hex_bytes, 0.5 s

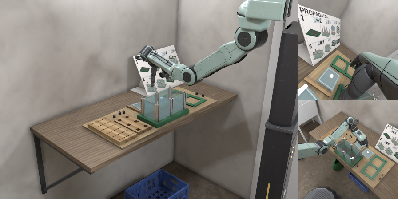R 70 862 2195, 5 100 6, 69 -8 71, 82, tips 20 -12 148, 20 125 149, 8 52 90, -13 48 79. Base. Camera 1913, 0 41 91, 100 0 0

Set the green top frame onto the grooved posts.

8298B487880C80E6BA76C7FB8D181280275E8138027FE7F4800800800800800800
